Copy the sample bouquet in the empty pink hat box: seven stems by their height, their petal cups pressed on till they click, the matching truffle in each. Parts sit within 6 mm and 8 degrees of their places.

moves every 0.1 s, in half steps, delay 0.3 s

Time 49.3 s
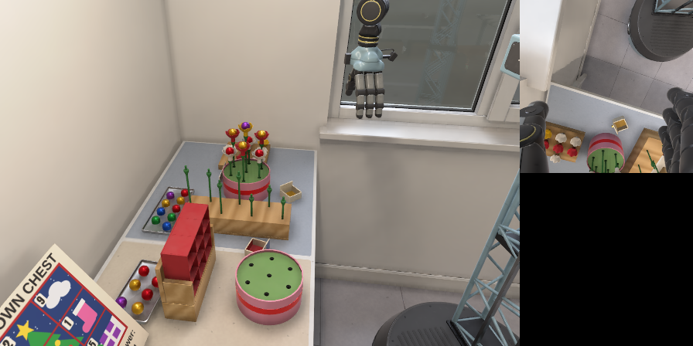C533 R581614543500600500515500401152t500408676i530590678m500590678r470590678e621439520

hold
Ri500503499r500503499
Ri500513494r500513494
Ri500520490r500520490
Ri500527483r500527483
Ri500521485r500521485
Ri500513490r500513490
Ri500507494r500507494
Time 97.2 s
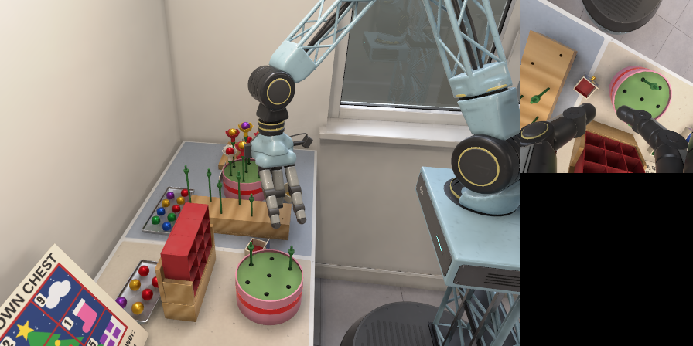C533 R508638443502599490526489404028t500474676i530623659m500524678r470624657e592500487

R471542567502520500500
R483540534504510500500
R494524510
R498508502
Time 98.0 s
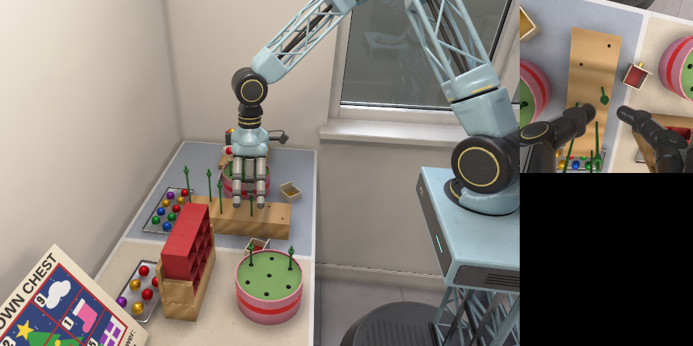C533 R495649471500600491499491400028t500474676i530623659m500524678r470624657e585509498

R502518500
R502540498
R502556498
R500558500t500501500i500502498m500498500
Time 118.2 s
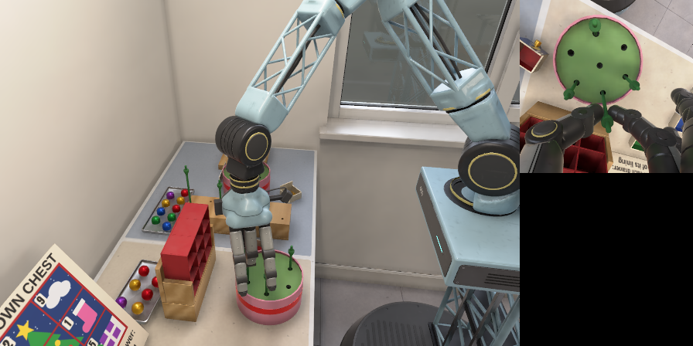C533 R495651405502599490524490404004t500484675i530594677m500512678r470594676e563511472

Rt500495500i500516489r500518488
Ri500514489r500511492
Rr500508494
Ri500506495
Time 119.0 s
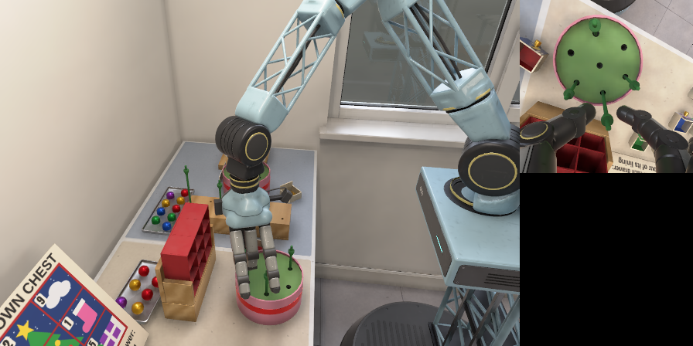C533 R495651405502599490524490404028t500473675i530623658m500524678r470624658e563511472

hold
hold
R502500500
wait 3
R500476500
R500450500
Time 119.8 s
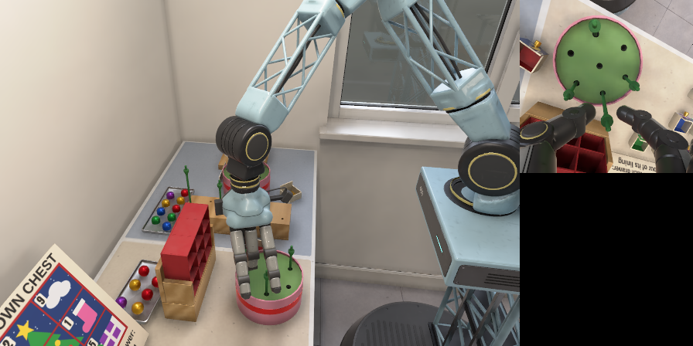C533 R496651405502599490524490404028t500473675i530625657m500524678r470625657e563511472

R500422500
R498408504
R492416524500498498500
R483434548
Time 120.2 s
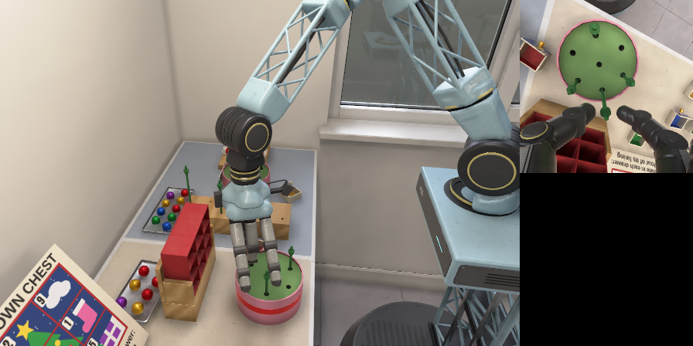C533 R496644405501599490524490404028t500473675i530625657m500524678r470625657e566509472

R471460581500498498500
R462478607500496498500e513514554
R460494621500496498500e505522562
R458504623500496500500e501526560
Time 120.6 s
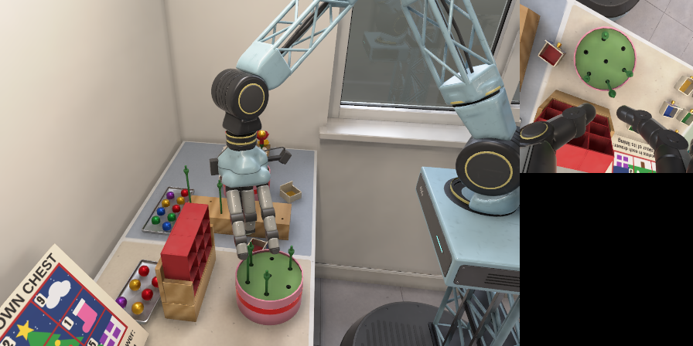C533 R493628411502599490526490404028t500473675i530625657m500524678r470625657e575503474

R460510621502496500500
R460514621502496500500
R460516621502496500500
R462520619502496500500
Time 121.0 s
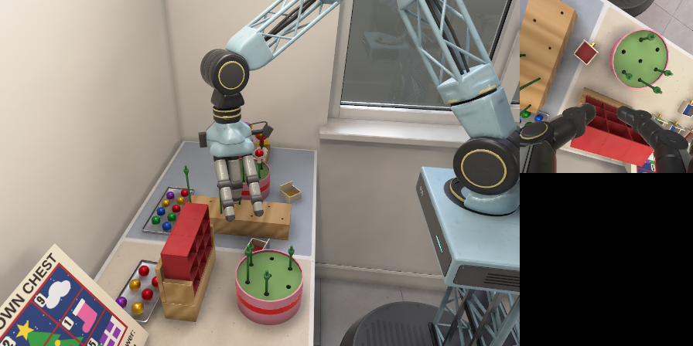C533 R485627436503599489529489405028t500473675i530625657m500524678r470625657e578507486

R464526611502494500500
R468534595502494500500
R479538566
R491536534502498502500
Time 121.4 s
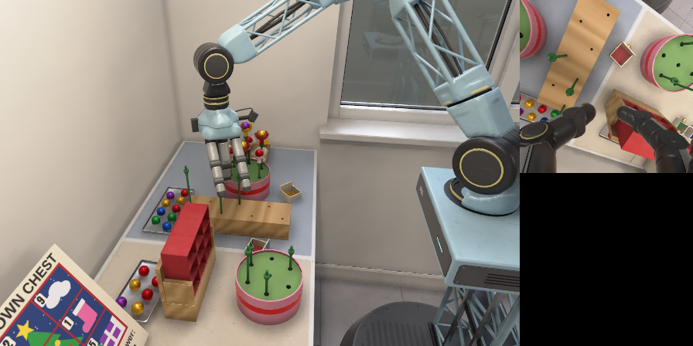C533 R476631461503599490532490406028t500473675i530625657m500524678r470625657e576514497

R498524510
hold
hold
hold
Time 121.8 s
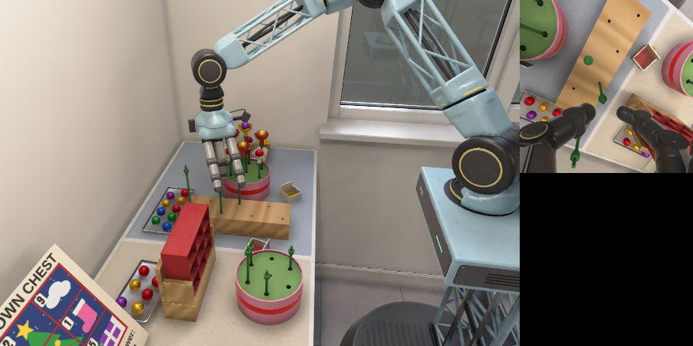C533 R473638473504599490534490407028t500473675i530625657m500524678r470625657e573521504

R502518500e494510508
R504538500502500500500
R504554502
R500556500m500499500
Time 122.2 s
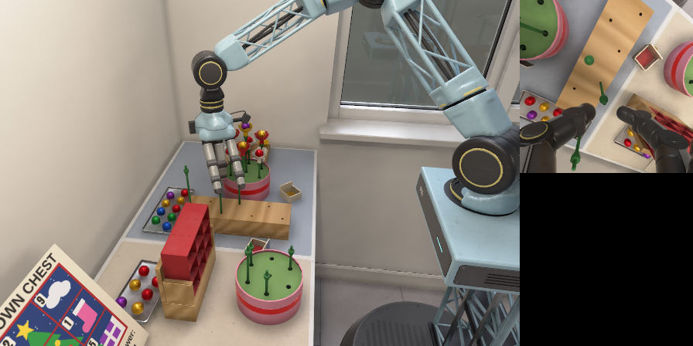C533 R473639473503600491534491407028t500473675i530625657m500524678r470625657e573521504

R500550500t500504500m500496500
R500538500
R502520500m500496500
Rt500499500m500499500
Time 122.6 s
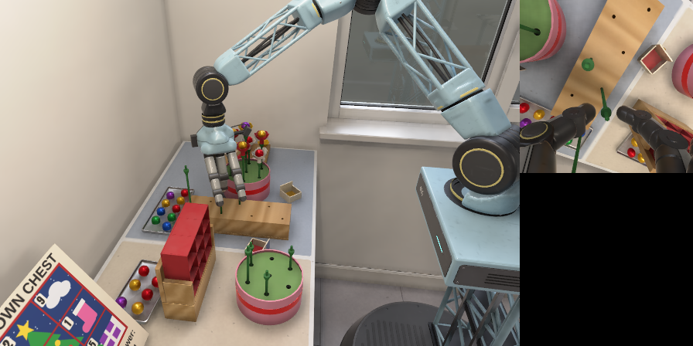C533 R473650474503600492534491407027t500473675i530625657m500524678r470625657e570525505

Rt500503499i500498502m500493498r500498502
Rt500500501i500500501m500499500r500500499
Rt500503501m500497501
Rt500503501m500498501r500500499
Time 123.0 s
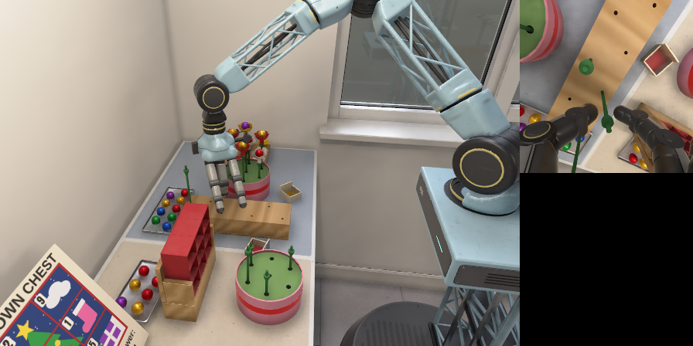C533 R473654474503600492534491407021t500476675i530625657m500520678r470625657e568527506

Rt500505500m500496500
Rt500505500i500501499m500495500
Rt500505500m500495500
Rt500505500m500495500
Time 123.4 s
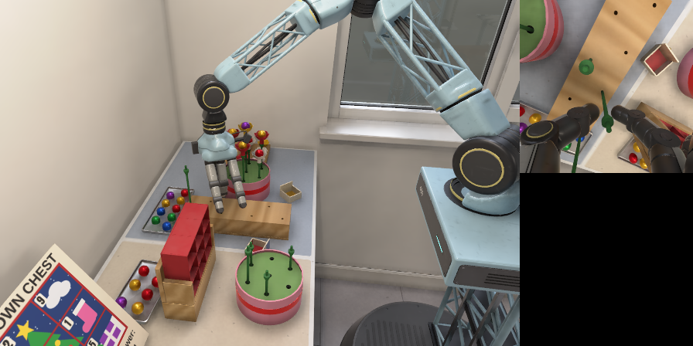C533 R473654474503600492534491407014t500479676i530624658m500516678r470620661e568527506

Rt500505500m500495500
Rt500501499m500498499
Rt500506497i500499500m500490495r500504497
Rt500511495i500496503m500482491r500499500
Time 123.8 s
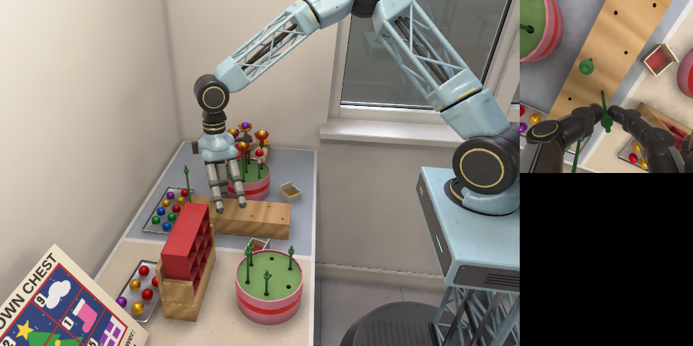C533 R473654474503600492534491407003t500485676i530623659m500511679r470619662e568527506

Rt500514494i500493506m500478489r500495504
Rt500514494i500494505r500492506
Rt500514494i500495504r500492506
Ri500495503r500492505
Ri500496503r500492505
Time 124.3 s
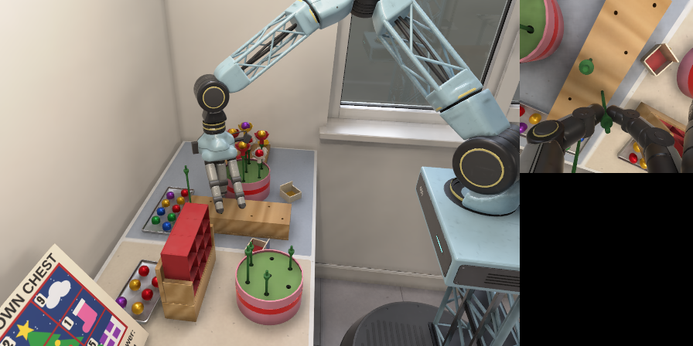C533 R473654474503600492534491407000t500486675i530615665m500509677r470618663e568527506

Rr500492505
R500494500r500492505
R500474500
R500448500
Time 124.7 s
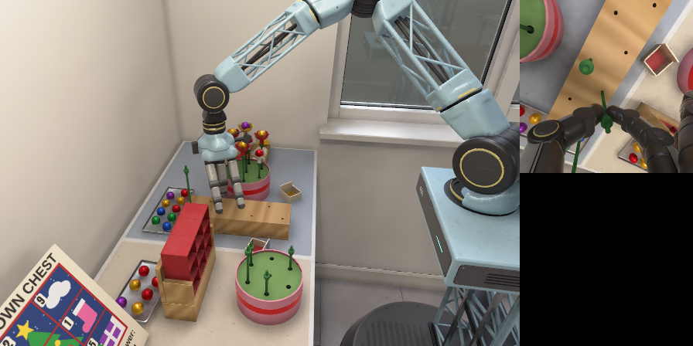C533 R473654474503600492534491407000t500486675i530607671m500509677r470608670e568527506

R500428500
R500420498e526474492
R502412498
R506410492
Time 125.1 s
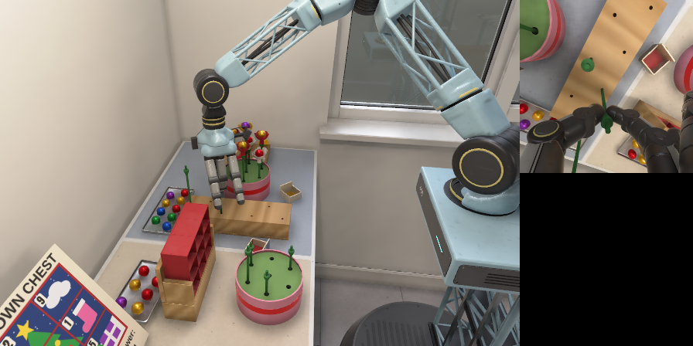C533 R473648474503600492534491406000t500486675i530608670m500509677r470600674e570524505

R527420462
R547440433
R566456407
R572464391
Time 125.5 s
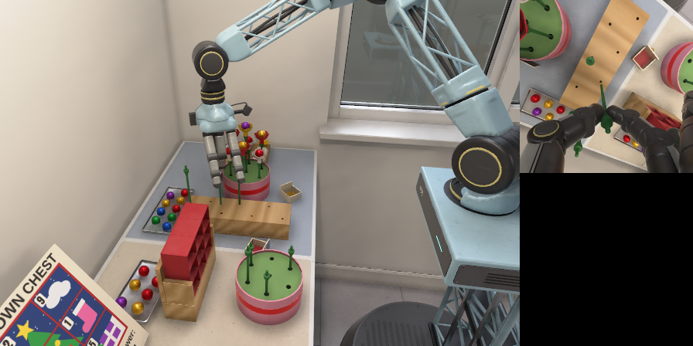C533 R474630473503600492534491406000t500486675i530608670m500509677r470600675e576517502

R574474381
R572480379
R572486379e531464449
R572488379e529468449
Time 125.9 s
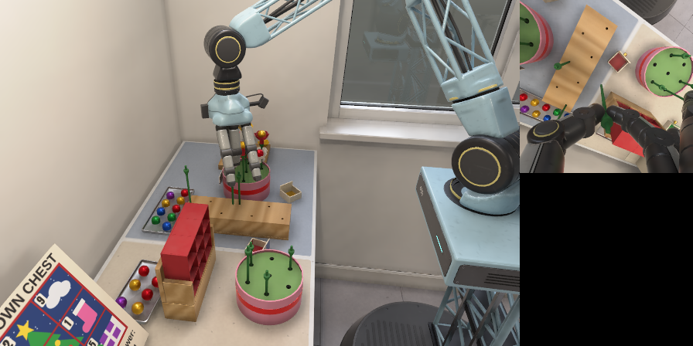C533 R486620455502600492534492406000t500486675i530608670m500509677r470600675e586505492

R574494379
R574498379
R572508385
R566518399
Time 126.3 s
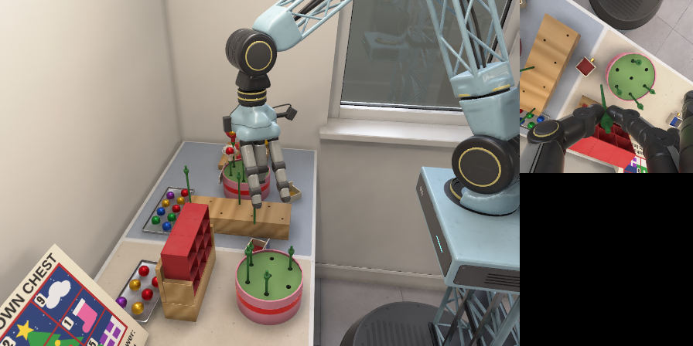C533 R501617430503600493534492406000t500486675i530608670m500509677r470600675e594496479

R547530429
R527536460
R510526486
hold
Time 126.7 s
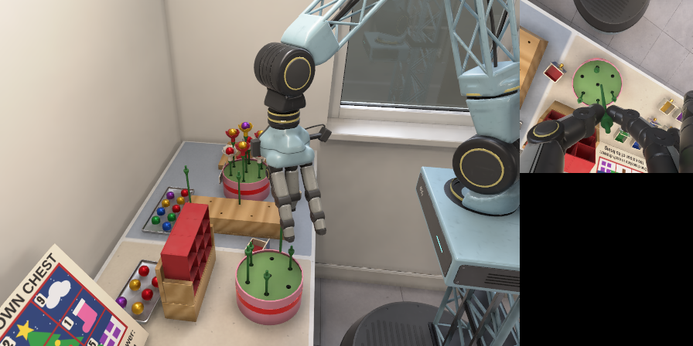C533 R516618407503600493534492406000t500486675i530608670m500509677r470600675e598491467

hold
hold
R498500500
hold
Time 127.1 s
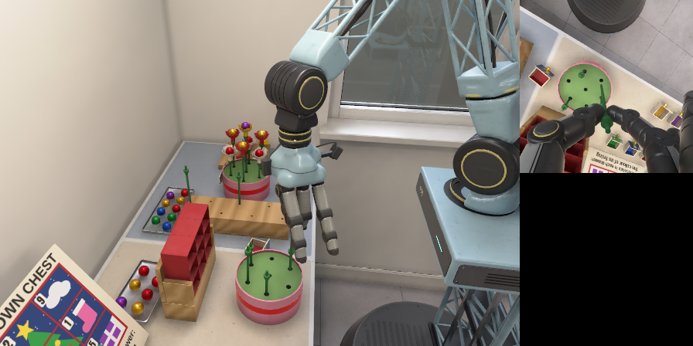C533 R520623402503600492534492407000t500486675i530608670m500509677r470600675e596491465

hold
R498500500
hold
hold
hold
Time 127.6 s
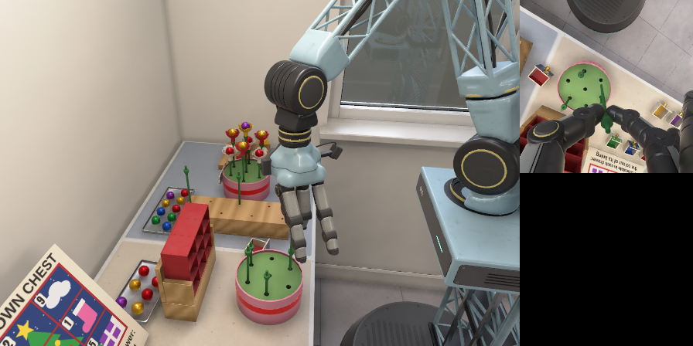C533 R520623401503600492535491407000t500486675i530608670m500509677r470600675e596491466

R502520500
R502540500
R502550500498500502500
R502546500
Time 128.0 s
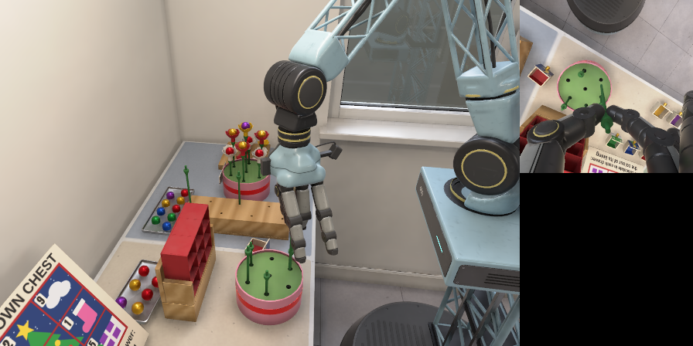C533 R519623401503600492535491407000t500486675i530608670m500509677r470600675e595492466

R504538500
R500530500
R500526500
R500524500
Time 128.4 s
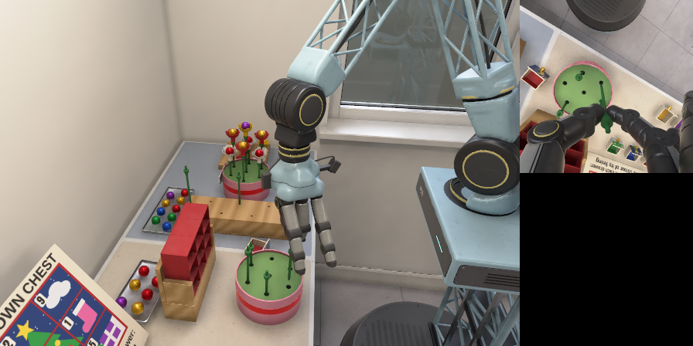C533 R520632401503600491535491407000t500486675i530608670m500509677r470600675e590494467

R500514500
R500504500
hold
hold
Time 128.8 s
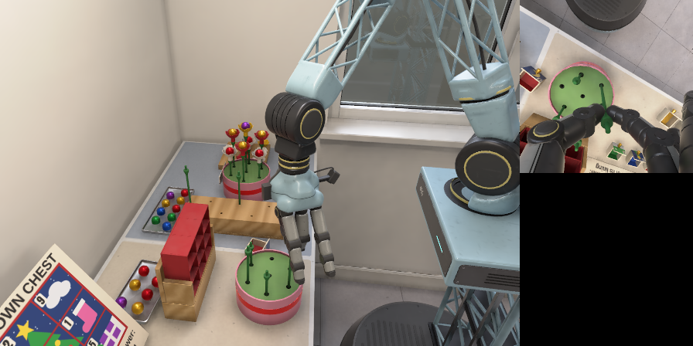C533 R520638401503600491534491407000t500486675i530608670m500509677r470600675e585496468

R500500500
hold
hold
hold
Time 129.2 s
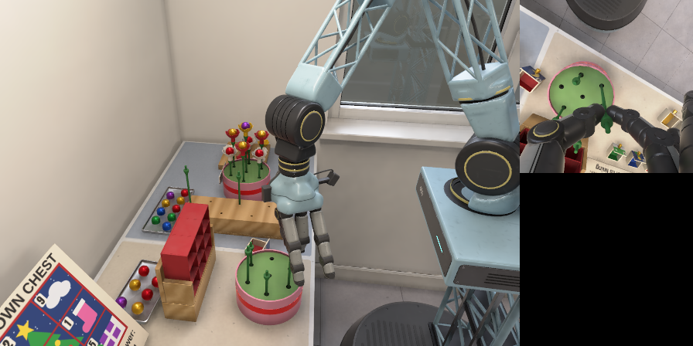C533 R520639401502600491535491407000t500486675i530608670m500509677r470600675e585496468

R502500500
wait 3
R500516500
R500532500
R500546500
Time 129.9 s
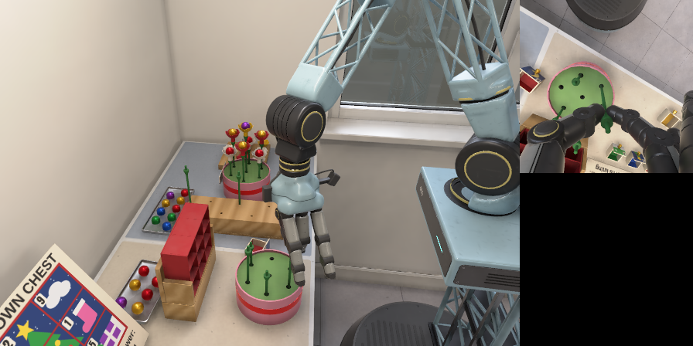C533 R520639401502600491535491407000t500486675i530608670m500509677r470600675e585496467

R500550500
R502542502
R500528500t500511496m500484493r500499500
R500512500t500504499m500494498r500499500
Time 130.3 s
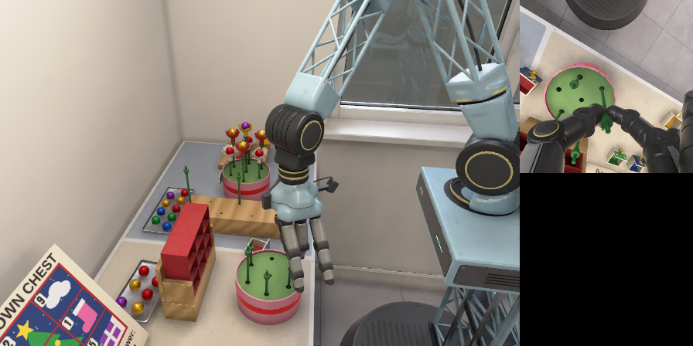C533 R520645401503600491534490407000t500486675i530608670m500509677r470600675e580498468

R500504500t500499500m500501500r500501500
Rr500501500
Rt500499499m500500499
Rm500500499
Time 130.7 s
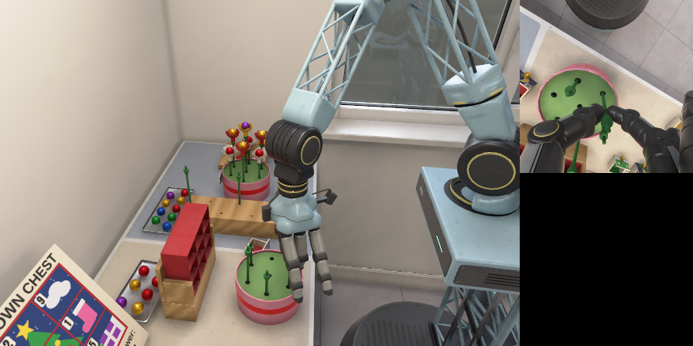C533 R520651401503600491535490407001t500486676i530608670m500510678r470599675e576501467

Rt500497500m500502500
Rt500492500i500505496m500508500r500508495
Rt500489500i500511492m500512500r500516489
Rt500491500r500518488
Rt500495500i500507494r500514490
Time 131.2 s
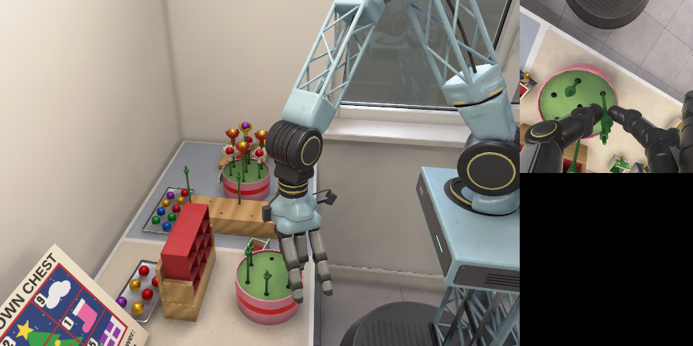C533 R520651401502600491535491407005t500483675i530608670m500512678r470600675e576501467

Ri500505496r500509492
Ri500505496r500505495
Ri500506495r500504496
Ri500505496
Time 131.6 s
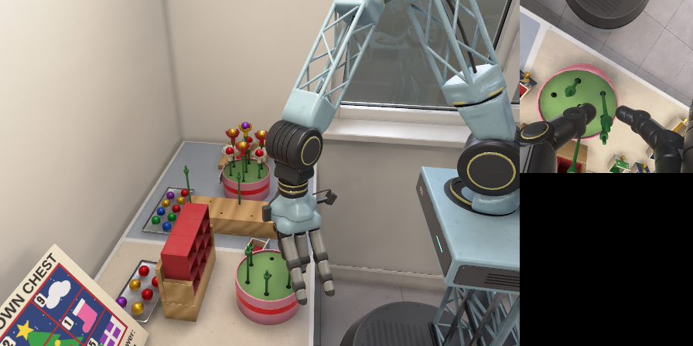C533 R520651401502600491535491407027t500474675i530616665m500523678r470619662e576501467

Ri500505496r500505496
Ri500505496r500505496
R500496500
R500476500
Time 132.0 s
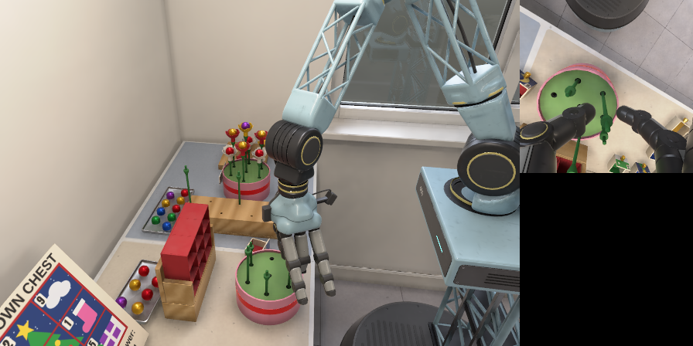C533 R520651401502600491535491407028t500473675i530620661m500524678r470620661e576501467

R500450500
R500422500
R500408504e564472505
R490418526500506498500
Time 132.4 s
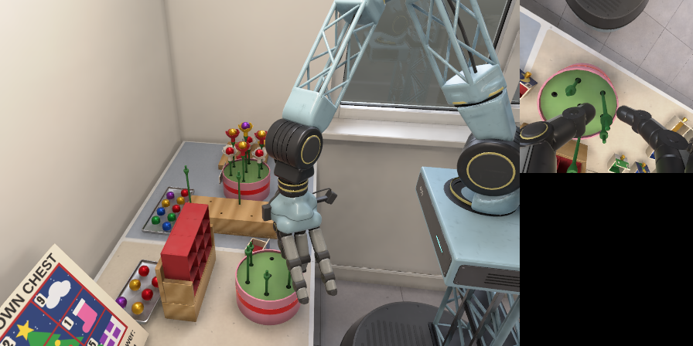C533 R520650401502600491535491407028t500473675i530624657m500524678r470623658e577500467

R477438554500516498500
R464462585500532498500
R456476609500546498500
R452490623500552498500
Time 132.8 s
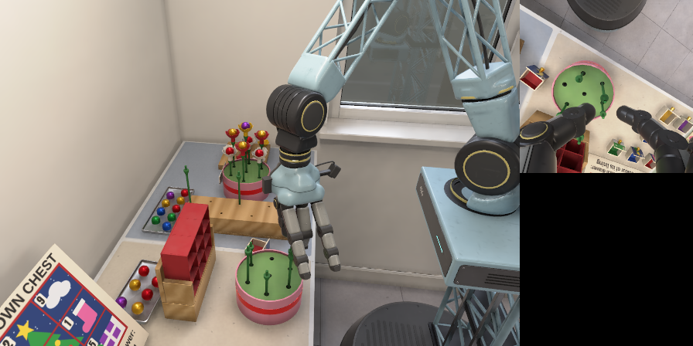C533 R519632403502600491533491406028t500473675i530625657m500524678r470623658e590494468

R450498625500552500500
R452504623502550500500
R454506623502548500500
R454512623502548500500
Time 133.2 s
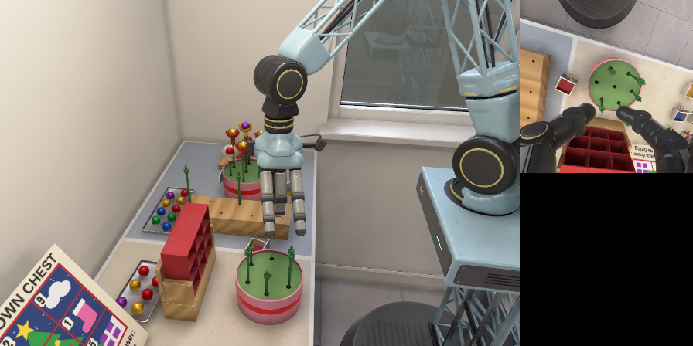C533 R510627424500600490505490401028t500473675i530625657m500524678r470623658e597492471

R454514623502548500500
R452514623502548500500e479522538
R452516621502548500500e475526540
R456524613502550500500e471526533
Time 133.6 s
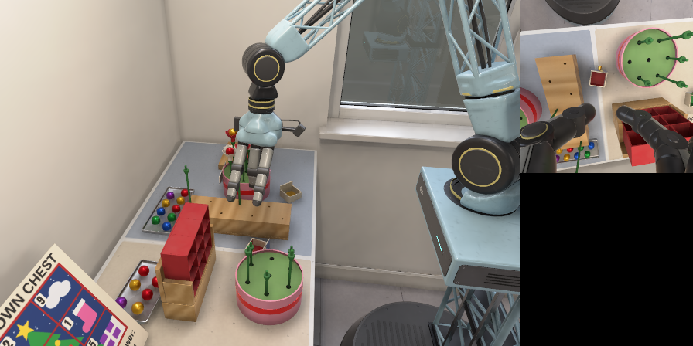C533 R500628450497599490469490405028t500473675i530625657m500524678r470623658e596494477

R458532597502550500500e468524525
R471536567504542500500e470520515
R485538536504530500500
R496524510502516502500
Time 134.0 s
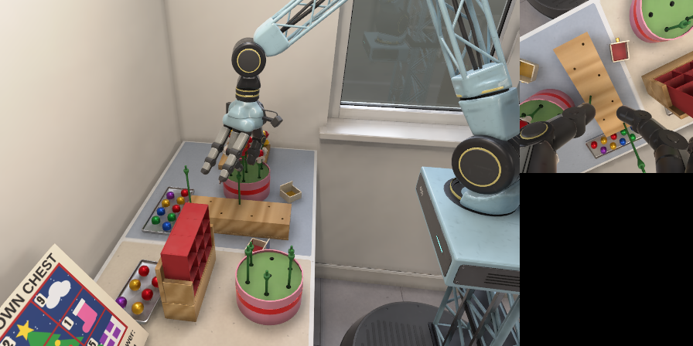C533 R491632475495600492438490422028t500473675i530625657m500524678r470623658e591500485

hold
R500500500
hold
hold
